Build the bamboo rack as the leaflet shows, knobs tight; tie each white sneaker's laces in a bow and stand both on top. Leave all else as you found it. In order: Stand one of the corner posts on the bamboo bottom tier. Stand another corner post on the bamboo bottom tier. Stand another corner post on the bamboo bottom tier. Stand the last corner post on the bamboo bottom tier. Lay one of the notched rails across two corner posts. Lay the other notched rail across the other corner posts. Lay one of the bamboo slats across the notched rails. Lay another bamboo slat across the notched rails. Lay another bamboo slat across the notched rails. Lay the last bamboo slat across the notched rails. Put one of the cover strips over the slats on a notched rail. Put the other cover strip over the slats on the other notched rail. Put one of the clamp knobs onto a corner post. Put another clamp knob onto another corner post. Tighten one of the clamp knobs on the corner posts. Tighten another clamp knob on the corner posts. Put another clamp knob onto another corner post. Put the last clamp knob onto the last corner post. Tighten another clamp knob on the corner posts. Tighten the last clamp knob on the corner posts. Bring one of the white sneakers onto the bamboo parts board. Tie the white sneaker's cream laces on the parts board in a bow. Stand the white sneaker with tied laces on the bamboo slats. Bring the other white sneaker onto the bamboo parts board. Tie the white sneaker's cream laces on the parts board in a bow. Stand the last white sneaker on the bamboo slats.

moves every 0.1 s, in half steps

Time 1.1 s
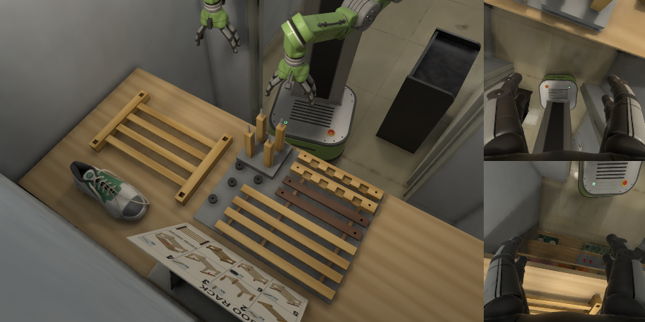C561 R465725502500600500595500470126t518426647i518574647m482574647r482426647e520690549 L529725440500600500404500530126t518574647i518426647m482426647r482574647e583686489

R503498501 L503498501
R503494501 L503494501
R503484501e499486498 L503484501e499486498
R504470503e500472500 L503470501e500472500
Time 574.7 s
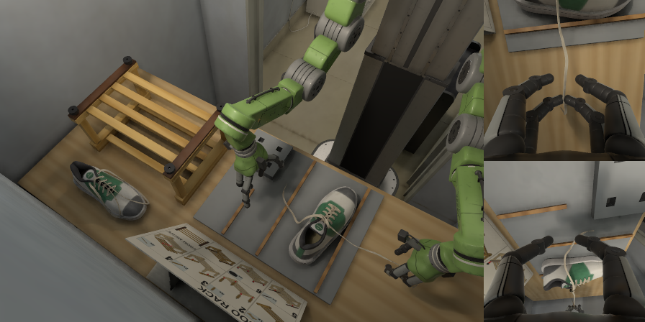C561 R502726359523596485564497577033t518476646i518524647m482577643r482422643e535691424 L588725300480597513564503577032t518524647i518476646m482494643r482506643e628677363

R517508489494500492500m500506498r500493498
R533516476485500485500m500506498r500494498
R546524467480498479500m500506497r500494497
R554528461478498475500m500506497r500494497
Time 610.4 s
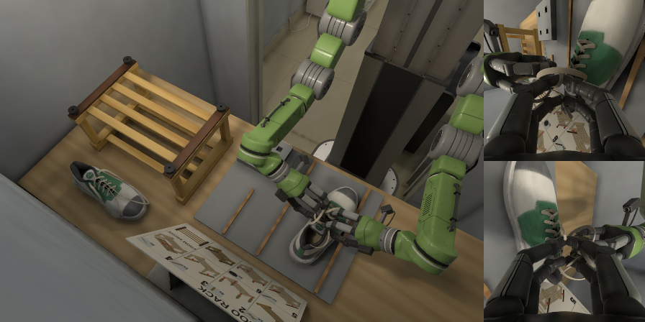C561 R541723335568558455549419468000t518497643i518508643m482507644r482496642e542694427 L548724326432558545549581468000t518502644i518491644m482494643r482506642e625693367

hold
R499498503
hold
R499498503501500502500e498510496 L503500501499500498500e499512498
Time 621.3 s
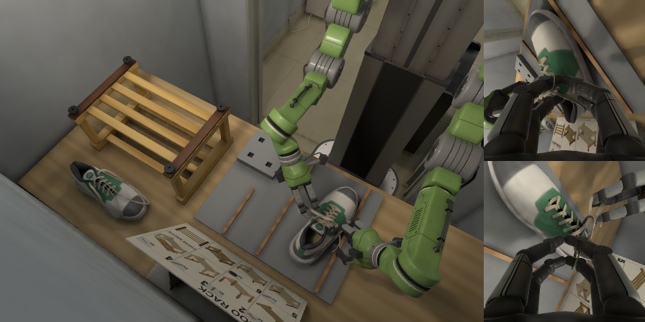C561 R535728341536576445508439421000t519492646i518508647m482507643r482496642e552697439 L555727320464576554508560420000t518502644i518491644m482492647r482531647e616684354

R499486498513504464500 L501488506489504535500
R501488497515508468500 L499488507485508532500
R502488495518512470500e487494484 L497488508483512529500e517514520
R504490495519512472500 L497490508481514528500
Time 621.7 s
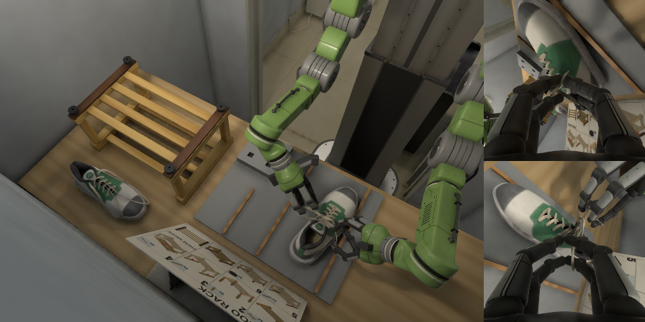C561 R535725340551570450489448415000t519492646i518508647m482507643r482496642e547695434 L554725321449571549490551415000t518502644i518491644m482492647r482531647e622690359

R503490494519512472500 L499490507481516528500
R502492495521514471500 L499492507481516528500
R503492496522516473500 L497492508481516528500
R504492495522518477500 L497494511479518524500
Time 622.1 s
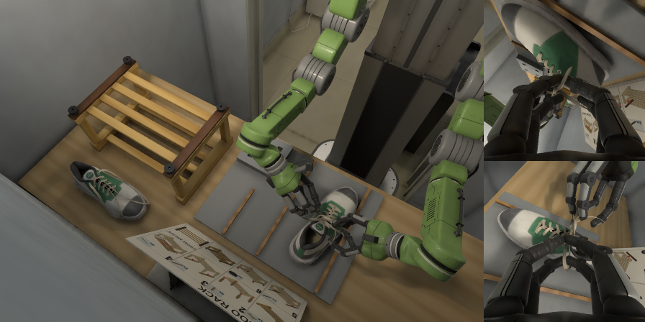C561 R536723339560566455471466411000t519492646i518508647m482507643r482496642e543692429 L554723323440566545471535411000t518502644i518491644m482492647r482531647e624693363

R505492493524520481500 L497494511476520519500
R507496492526522484500 L497494511474522516500
R508496494527522486500 L496494509474522516500
R508496494527522486500 L494496510473522514500
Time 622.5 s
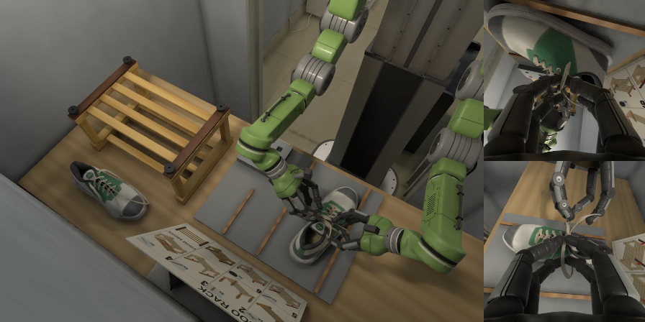C561 R537723337562566457454487412000t519492646i518508647m482507643r482496642e542689427 L553722324438566543454513412000t518502644i518491644m482492647r482531647e625695365

R505496493523522488500 L495496512475522513500
R503498496514514493500 L497496508484514508500
hold
R501498502
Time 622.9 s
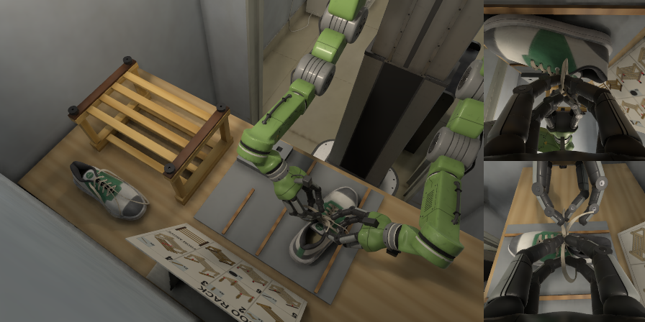C561 R538722336562567459445500417000t519492646i518508647m482507643r482496642e542688426 L552722325438567541445500417000t518502644i518491644m482492647r482531647e625696367

hold
R501498502500500500500 Lt500507503i500499503
hold
hold
hold
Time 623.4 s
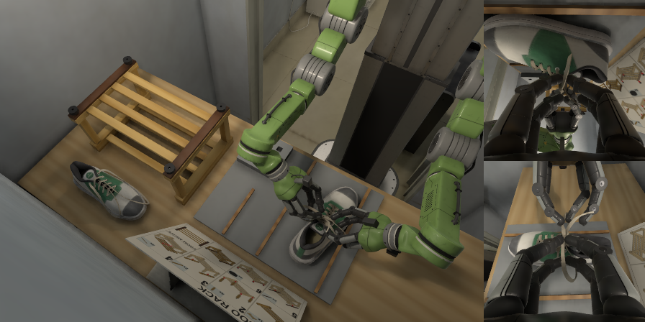C561 R538722336562567459445500417000t519492646i518508647m482507643r482496642e542688426 L552722325438567541445500417003t518509646i518490647m482492647r482531647e625696367

hold
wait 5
Rm500503503r500496504
hold
Rr500496504
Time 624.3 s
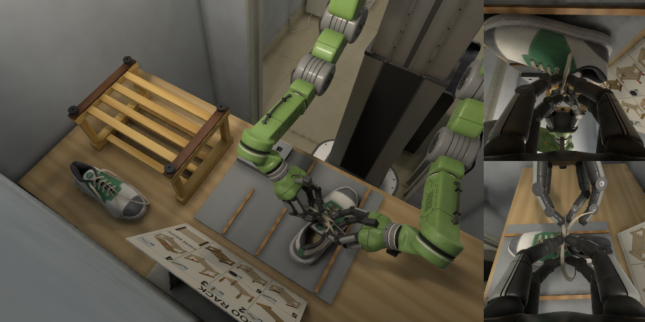C561 R538722336562567459445500417000t519492646i518508647m482509645r482494644e542688426 L552722325438567541445500417003t518509647i518490647m482492647r482531647e625696367

hold
Rr500499501
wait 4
Lt500487493i500511494
hold
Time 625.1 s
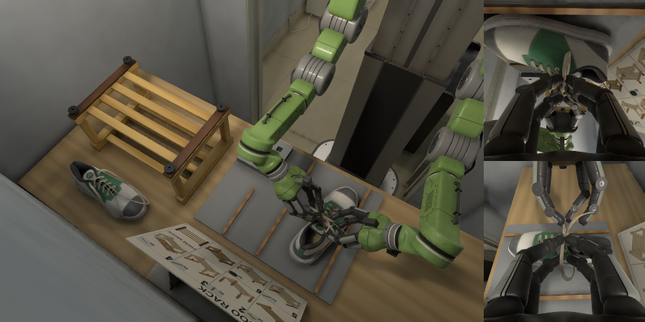C561 R538722336562567459445500417000t519492646i518508647m482510646r482491647e542688426 L552722325438567541445500417000t518505645i518492646m482492647r482531647e625696367

hold
Li500510494
Li500511494
hold
Li500512493
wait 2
R503498505
R505498509
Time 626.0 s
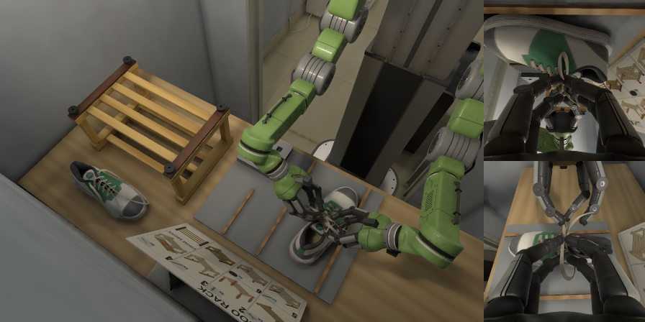C561 R538722336562567459445500417000t519492646i518508647m482510646r482491647e542688426 L552722325438567541445500417000t518503643i518492644m482492647r482531647e625696367

R506496508
R506498508
hold
R502498504
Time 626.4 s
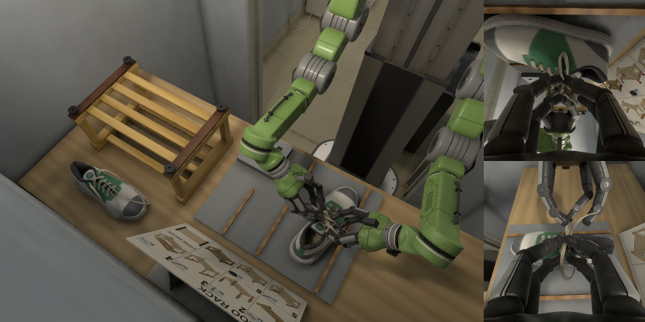C561 R539722337562567459445500417000t519492646i518508647m482510646r482491647e543688427 L552722325438567541445500417000t518503643i518492644m482492647r482531647e625696367

hold
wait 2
R498498505
R498498510
R497496511
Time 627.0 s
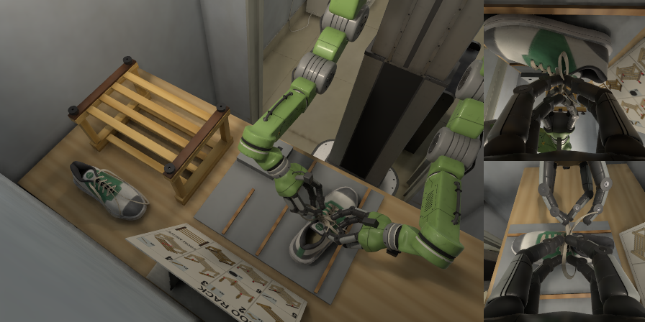C561 R538722338562567459445500417000t519492646i518508647m482510646r482491647e543688427 L552722325438567541445500417000t518503643i518492644m482492647r482531647e625696367

R497496511
hold
hold
hold
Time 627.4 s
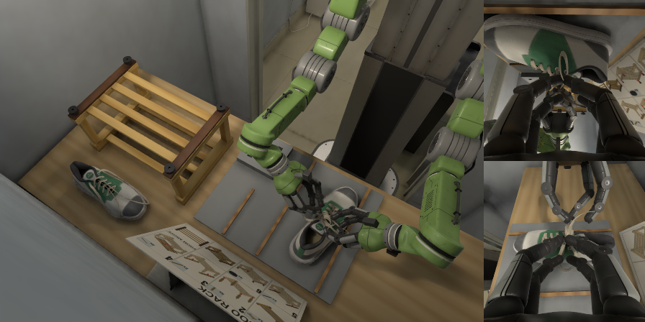C561 R538721339562567458444500417000t519492646i518508647m482510646r482491647e543688428 L552722325438567541445500417000t518503643i518492644m482492647r482531647e625696367

hold
hold
hold
hold
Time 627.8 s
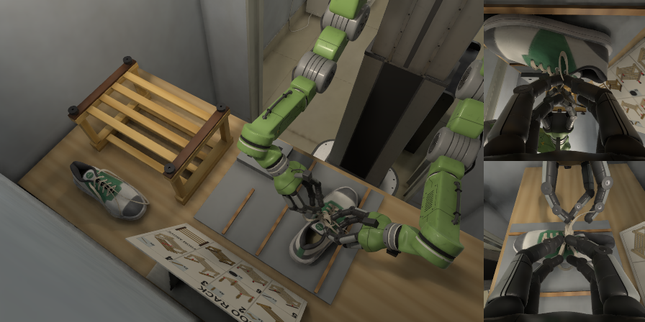C561 R538721339562567459445500417000t519492646i518508647m482510646r482491647e543688428 L552722325438567541445500417000t518503643i518492644m482492647r482531647e625696367

hold
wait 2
Rt500491500i500509500m500509500r500492500
Rt500484500i500508499m500510500r500491499
Rt500483500i500508499m500510500r500491499
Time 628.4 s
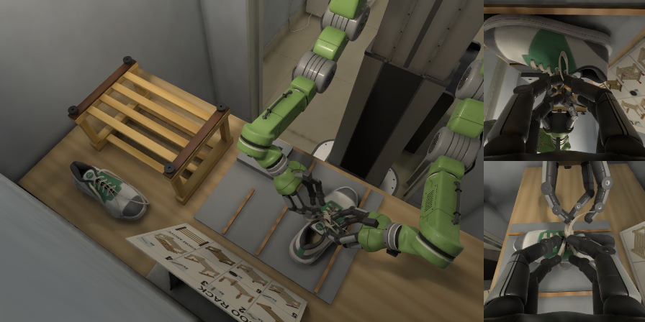C561 R538721339562567459445500417013t519484646i518514646m482516646r482486647e543688428 L552722325438567541445500417000t518503643i518492644m482492647r482531647e625696367

Rt500485500i500510500m500505500r500493500
Ri500512500
Rt500495500i500512500
Ri500509500
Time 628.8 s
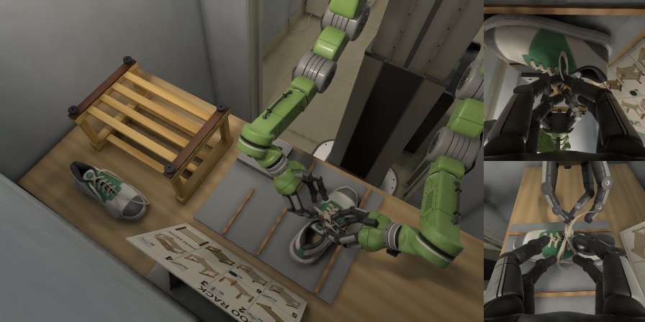C561 R538721339562567459445500417040t519470646i518526646m482521646r482479646e543688428 L552722325438567541445500417000t518503643i518492644m482492647r482531647e625696367

hold
hold
R505502504504514503500
R510504506505530506500
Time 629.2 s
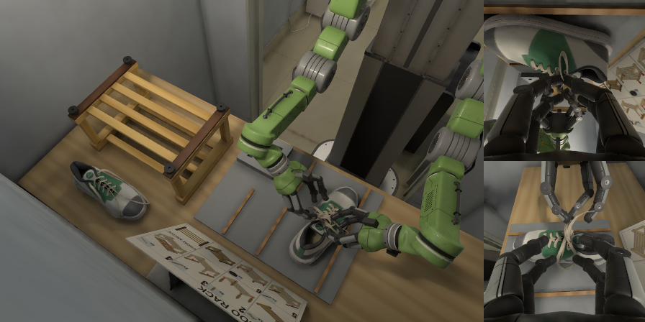C561 R538722339560568457442500419045t519469647i518530646m482521646r482479647e544688429 L552722325438567541445500417000t518503643i518492644m482492647r482531647e625696367

R513506507508536507500
R512504505508536507500
R511506503506536508500
R511506503506534508500
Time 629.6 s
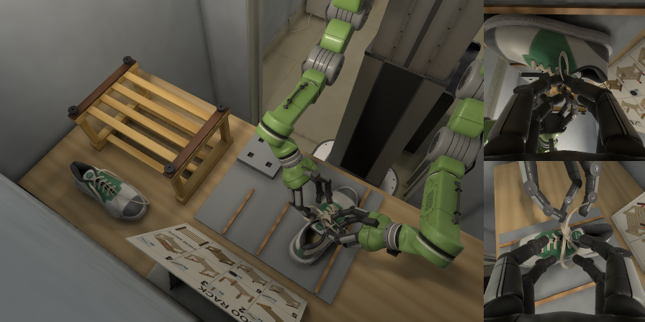C561 R540723339544573448422501437046t519469646i518531646m482521646r482479647e551691438 L552722326438567541445500417000t518503643i518492644m482492647r482531647e625696367

R512508501505530506500
R510512497505522504500
R508516494502512504500
R507514492
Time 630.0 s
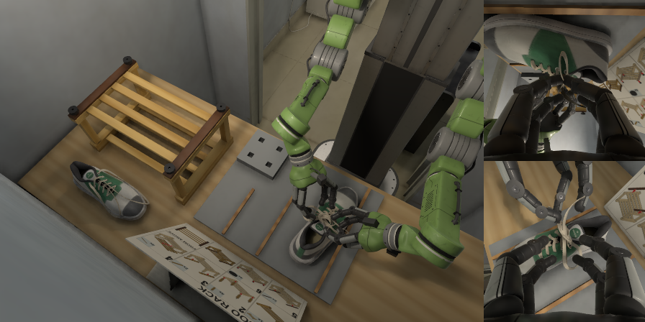C561 R541726338532576444413500451046t519469647i518531646m482521646r482479647e554692442 L552722325438567541445500417000t518503643i518492644m482492647r482531647e625696367

R507512492500502500500
R507512492
hold
hold
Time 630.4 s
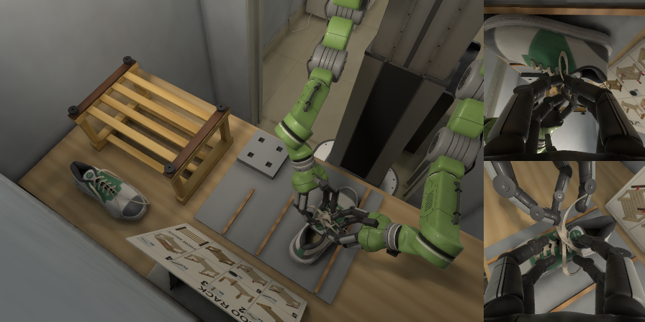C561 R542728336531577444413500451046t519469646i518531646m482521646r482479646e554693441 L552722325438567541445500417000t518503643i518492644m482492647r482531647e625696367

hold
hold
Rm500487497r500512498
Rm500483494r500517494
Rm500484494r500517494
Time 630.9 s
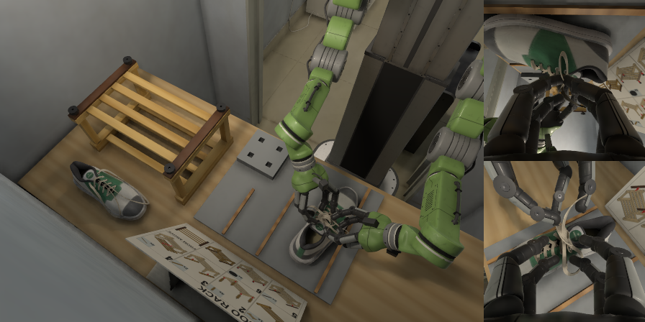C561 R542728337531576444413500451046t519469646i518531646m482511644r482488645e554693441 L552722325438567541445500417000t518503643i518492644m482492647r482531647e625696367

Rm500485494r500515493
Rr500511495
Rm500491496
Rr500509496
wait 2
Rm500507504r500493504
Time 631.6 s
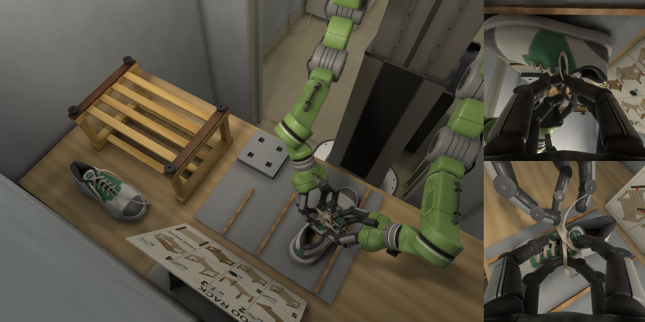C561 R542728337531576444413500451045t519469646i518531646m482505642r482494642e554693441 L552722325438567541445500417000t518503643i518492644m482492647r482531647e625696367

hold
Rm500507504r500494504
Rr500497502
hold
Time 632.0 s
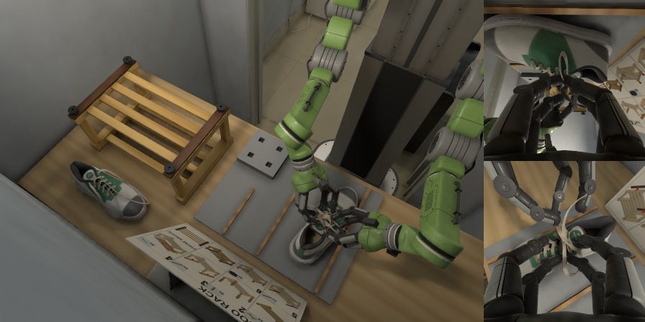C561 R542728337531576444413500451045t519469646i518531646m482512646r482487647e554693441 L552722325438567541445500417000t518503643i518492644m482492647r482531647e625696367

hold
hold
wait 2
R498494505e498510496 Le498510496
R497492508
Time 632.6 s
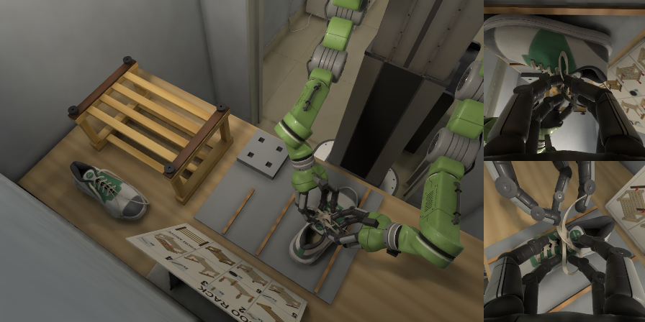C561 R542728337531576444413500451045t519469646i518531646m482513647r482487647e554693441 L552722325438567541445500417000t518503643i518492644m482492647r482531647e625697367

R498492505
R499494503
hold
hold
R501500502m500490496r500509497
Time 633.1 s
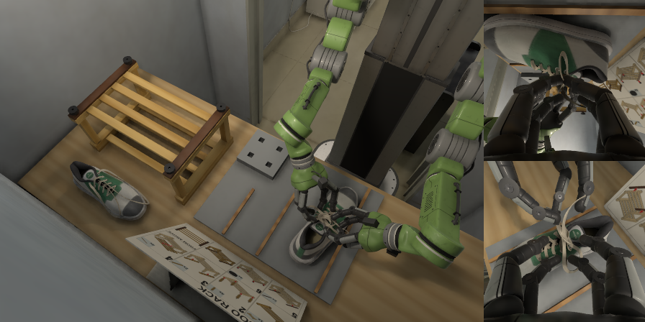C561 R542727337531576444413500451045t519469646i518531646m482513646r482487647e554694441 L552722325438567541445500417000t518503643i518492644m482492647r482531647e625698366

Rm500485493r500515493
Rm500486493
Rm500489493r500511493
hold
Rm500489494r500511493
Rr500511494
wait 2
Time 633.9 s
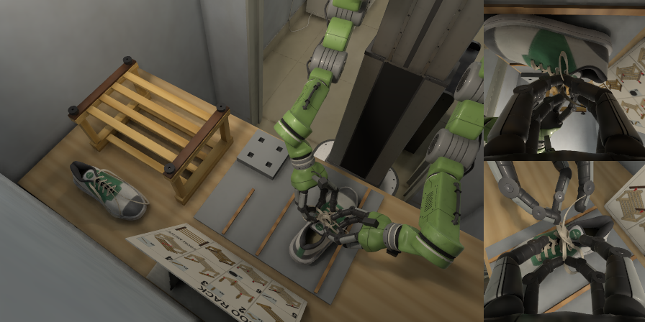C561 R542727337531576444413500451045t519469646i518531646m482507643r482493643e554694441 L552722325438567541445500417000t518503643i518492644m482492647r482531647e625698366

R496498502499492498500 L503500501
R489496501496486497500 L506502499
R488494502496484497500 L507504496
R488494502496484497500 L507502496
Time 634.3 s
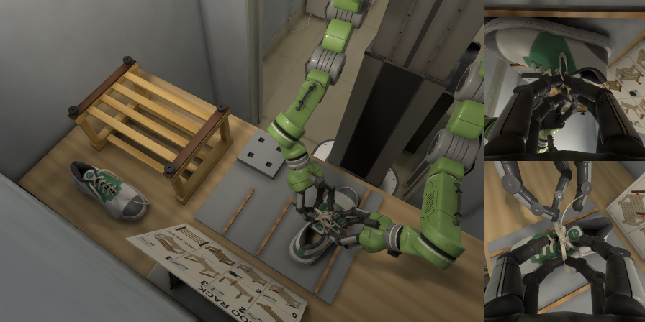C561 R541727337536575445416500446045t519469646i518531646m482507643r482493643e552693439 L553722325438567541445500417000t518503643i518492644m482492647r482531647e625698366

R489494501494484497500 L505502497
R489494501494484497500 L506502499
R489494501495484496500 L508502498
R488492502496484497500 L508502498
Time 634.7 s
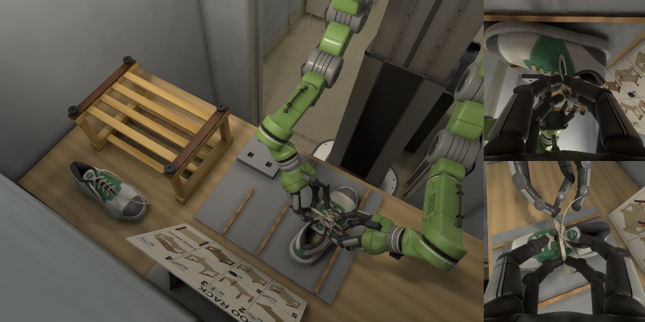C561 R538726337545572447424500435045t519469646i518531646m482507643r482493643e549693436 L554723324438567541445500417000t518503643i518492644m482492647r482531647e626698366

R489494501496484497500 L507504496
R489494501496484497500 L505502497
R494496501496490497500 L504500500
hold
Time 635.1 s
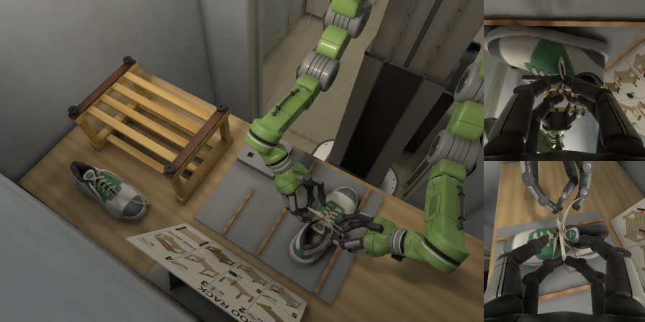C561 R536725337552570450431500428045t519469646i518531646m482507643r482493643e546692432 L555724323438567541445500417000t518503643i518492644m482492647r482531647e626698366

hold
hold
hold
R496500505 L504502498
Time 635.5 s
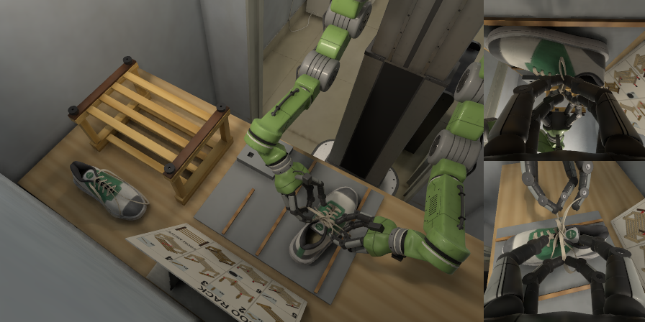C561 R536724337552569450431500428045t519469646i518531646m482507643r482493643e546692432 L555724323438567541445500417000t518503643i518492644m482492647r482531647e626698366

R492500506 L507504496
R490500507
R491502509
R491502509
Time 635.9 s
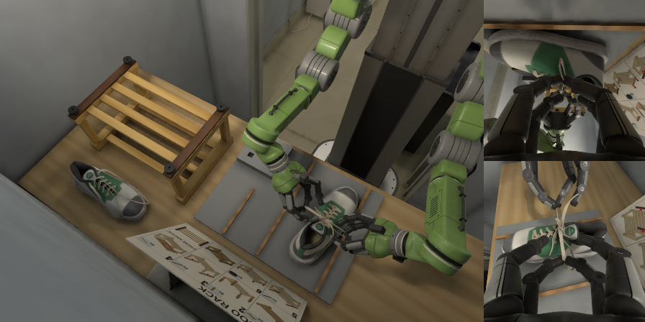C561 R534725339552569450431500428045t519469646i518531646m482507643r482493643e546692433 L556724322438567541445500417000t518503643i518492644m482492647r482531647e626698365

R491500509
hold
hold
R501500502
hold
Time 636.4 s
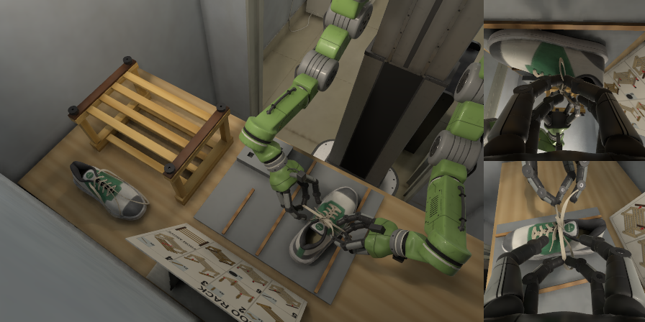C561 R533725339552569450431500428045t519469646i518531646m482507643r482493643e545692433 L556724322438567541445500417000t518503643i518492644m482492647r482531647e626698365

L503500501
R497498504 L504502500
R494500505 L506502499
R492500506
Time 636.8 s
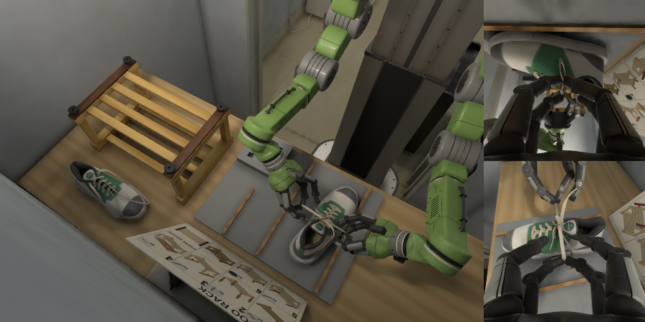C561 R532725340552569450431500428045t519469646i518531646m482507643r482493643e545691433 L556725322438567541445500417000t518503643i518492644m482492647r482531647e626698365

R493500508
R493500508
R493500508
hold
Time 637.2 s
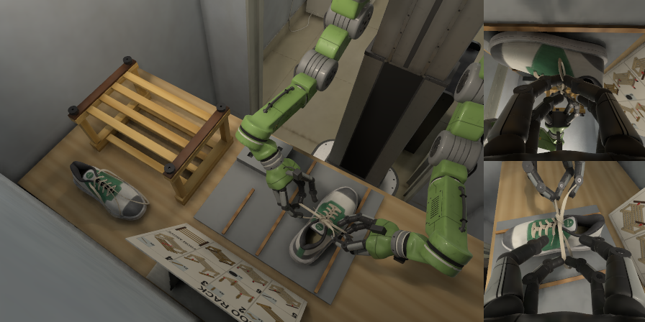C561 R530726341552569450431500428045t519469646i518531646m482507643r482493643e545691433 L556725322438567541445500417000t518503643i518491644m482492647r482531647e626698365

hold
hold
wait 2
R497500504 L504500500
R494500505 L506500499
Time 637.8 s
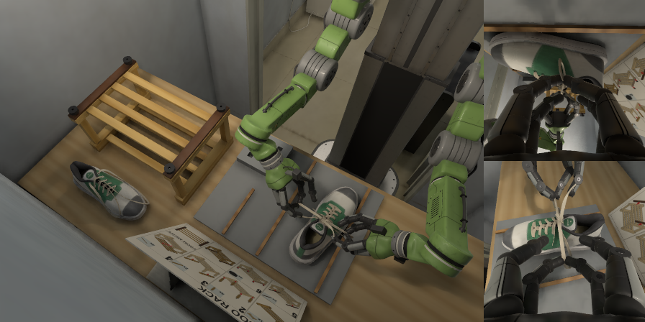C561 R530726341552569450431500428045t519469646i518531646m482507643r482493643e545691433 L557725322438567541445500417000t518503643i518491644m482492647r482531647e627698365

R494500505 L508500498
R494500505 L505498497
L504498498
hold
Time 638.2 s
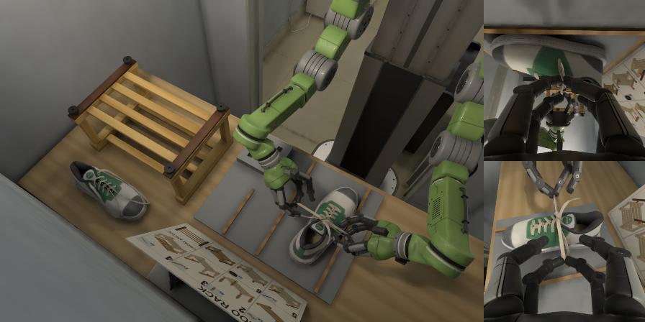C561 R529726342552569450431500428045t519469646i518531646m482507643r482493643e544691433 L557725321438567541445500417000t518503643i518491644m482492647r482531647e627698365

R500498504
L503498501
hold
hold
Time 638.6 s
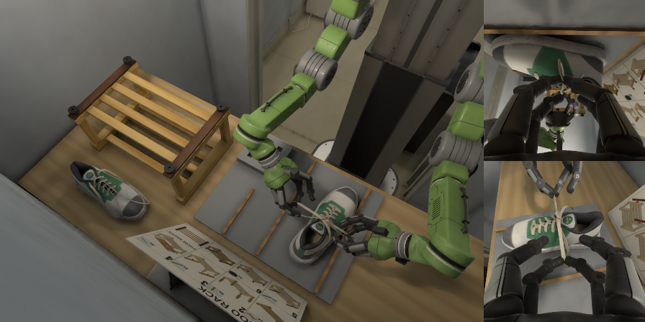C561 R529726342552569450431500428045t519469646i518531646m482507643r482493643e545691433 L558725321438567541445500417000t518503643i518491644m482492647r482531647e627698365

hold
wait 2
R497498504 L506498499
R494498505 L508498498
hold
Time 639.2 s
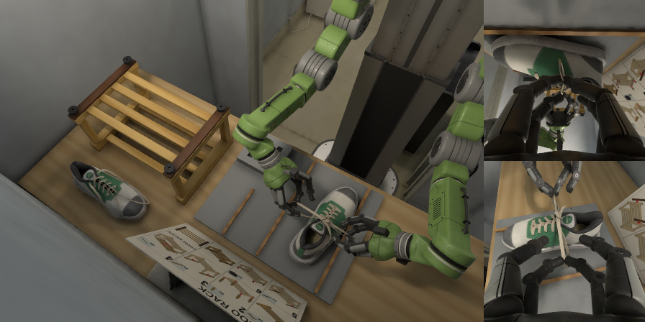C561 R529726342552569450431500428045t519469646i518531646m482507643r482493643e544691433 L558725321438567541445500417000t518504643i518491644m482492647r482531647e627698365

hold
hold
hold
hold
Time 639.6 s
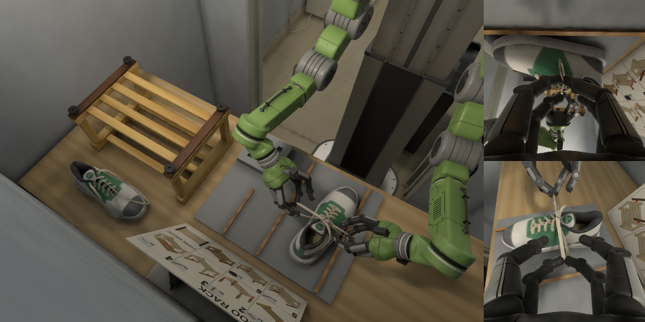C561 R529726342552569450431500428045t519469646i518531646m482507643r482493643e544691433 L558725321438567541445500417000t518504643i518491644m482492647r482531647e627698365

hold
hold
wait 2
Lt500505502i500498501
Lt500516503i500489502
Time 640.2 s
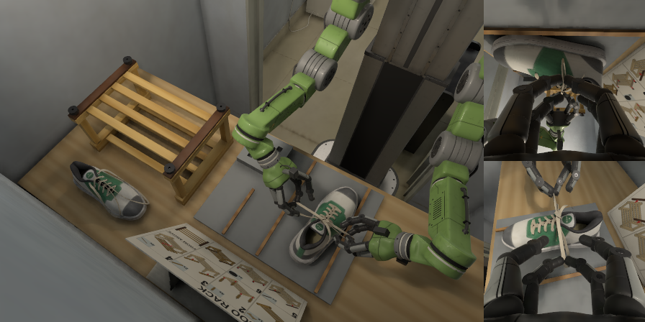C561 R528726342552569450431500428045t519469646i518531646m482507643r482493643e544691433 L558725321438567541445500417001t518507645i518490645m482492647r482531647e627698365

hold
hold
hold
hold
